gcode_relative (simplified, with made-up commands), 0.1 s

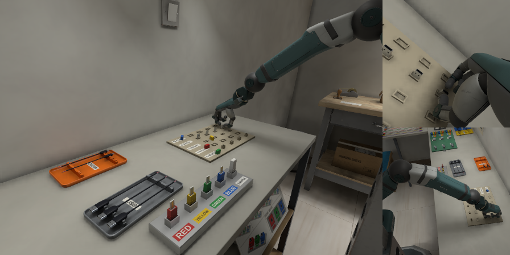R 16 -674 14, 0 0 -100, -9 -100 0, 7, tips 17 32 106, 18 63 107, 7 44 74. Base. Camera 781 -223 328, -73 -59 -35, -65 76 5

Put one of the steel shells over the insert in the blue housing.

G91 G1 X0.0 Y0.0 Z0.0 A0.0 B0.0 C0.0 S6.9
